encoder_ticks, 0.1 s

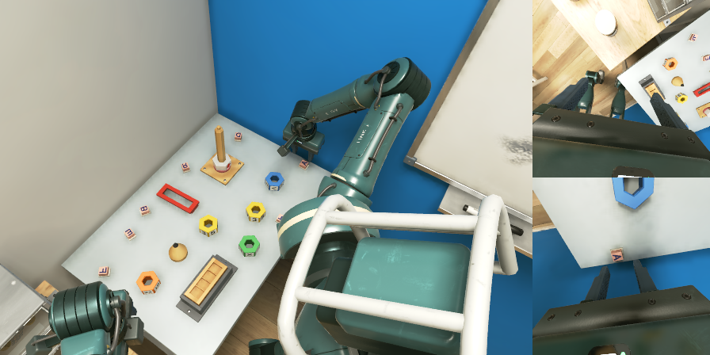R joints 50 138 -107 111 -89 42 -81, -7 -630 72, -12 -17 -98, 81 -59 0, 42. L joints 112 3 -89 81 -69 95 -101, 411 -66 304, 0 0 -100, 0 -100 0, 110. Torso joints 367. Base. Camera 221 101 1018, -9 -56 -82, -99 11 4
2622,3621,836,3314,1034,2521,1131,42,3320,2078,1035,2969,1266,3131,904,110,367,0,0,2048

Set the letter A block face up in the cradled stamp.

2599,3613,822,3337,952,2495,1216,42,3320,2079,1035,2970,1266,3131,904,110,367,0,0,2048
